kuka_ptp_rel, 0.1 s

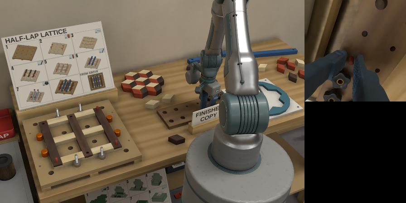R joints 20 43 121 0 16 59, 452 -155 38, 0 0 -100, 98 19 0, 18. Torso joints 298. Base. Camera -657 631 1077, 72 -34 -60, -41 -91 2

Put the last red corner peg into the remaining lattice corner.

PTP_REL {A1 0.06, A2 0.23, A3 0.05, A4 0.01, A5 -0.28, A6 -0.07}
